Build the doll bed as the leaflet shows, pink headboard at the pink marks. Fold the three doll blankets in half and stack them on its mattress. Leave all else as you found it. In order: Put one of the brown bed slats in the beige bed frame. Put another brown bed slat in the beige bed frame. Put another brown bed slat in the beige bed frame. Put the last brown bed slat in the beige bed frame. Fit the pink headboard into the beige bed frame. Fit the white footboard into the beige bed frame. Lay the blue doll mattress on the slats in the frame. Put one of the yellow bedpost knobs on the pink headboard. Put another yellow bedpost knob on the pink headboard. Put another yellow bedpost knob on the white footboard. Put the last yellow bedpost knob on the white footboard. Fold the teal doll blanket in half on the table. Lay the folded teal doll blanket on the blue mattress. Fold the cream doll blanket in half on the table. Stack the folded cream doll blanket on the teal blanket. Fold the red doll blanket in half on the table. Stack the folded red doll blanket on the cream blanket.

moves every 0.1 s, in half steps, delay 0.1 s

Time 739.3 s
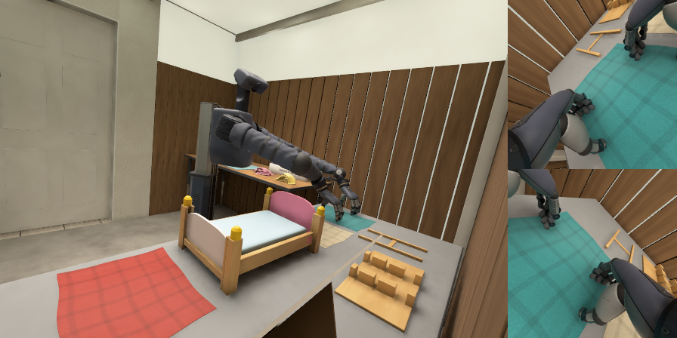C509 R612595528501600499584498446059t515510624i521584626m504584625r488585622l472587609e550528474 L647595560502600498454502589060t515491625i521416626m504416625r487415622l473413609e575528627

Rt501499500
hold
Rt501504500i500496500m500496500r500496500l500496500 Lt500497500i500504500m500504500r500504500l500504500
Rt500505500m500495500r500495500l500495500 Lt500496500m500505500r500505500l500505500
Ri500495500m500495500r500495500l500495500 Li500505500m500505500r500505500l500504500
Rt501505500i500495500m500495500r500495500l500496500 Lt500496500i500505500m500505500r500505500l500504500
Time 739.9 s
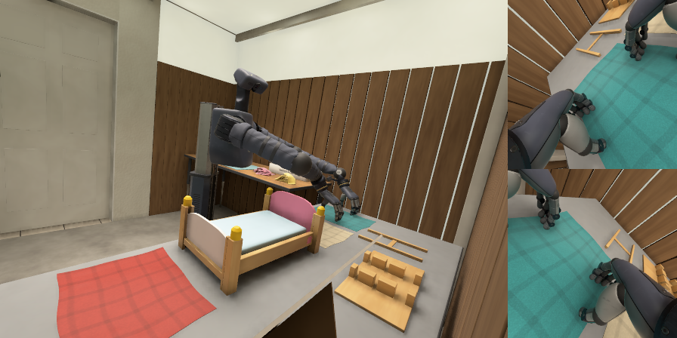C509 R612595528501600499584499446055t514511624i521581626m504581625r488581622l473582609e550528474 L647595560501600499454502589056t515490625i521419626m504420625r488419622l473417609e575528627

Rt501505500i500495500m500495500r500495500l500495500 Lt500496500i500505500m500505500r500505500l500505500
Ri500495500m500495500r500495500 Lt500495500i500506500m500505500r500506500
R502502498498500498500t501500500i500495500m500495500r500495500l500496500 Li500506500m500505500r500506500l500504500
Ri500494500m500495500r500495500l500495500 Li500506500m500505500r500506500l500505500
